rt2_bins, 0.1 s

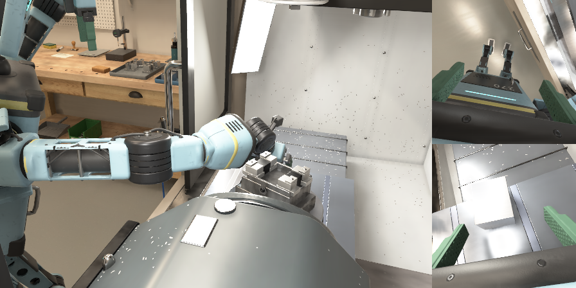R 740 -283 71, 54 43 -72, 62 -79 0, 110. L 299 -6 415, 0 0 -100, 0 -100 0, 110. Camera 126 -1093 638, 42 79 -45, 89 -46 2

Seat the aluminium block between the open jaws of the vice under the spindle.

0 133 137 122 128 128 128 0 128 128 128 128 128 128 0
